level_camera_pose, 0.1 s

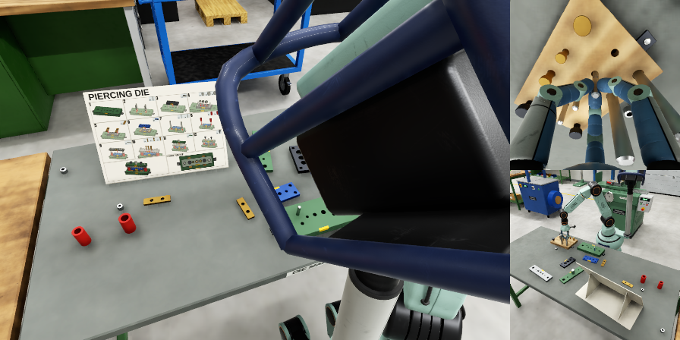R 460 688 619, 1 100 1, -50 0 87, 5, tips 0 -10 146, 10 6 146, -9 5 146. Base. Camera 759, 2 73 69, 100 -3 0
R615672405501600501450500587005t500500500i500500500m500500500 B500500500

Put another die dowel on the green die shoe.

R615668405500600501450500587000t500506497i492495495m508495496
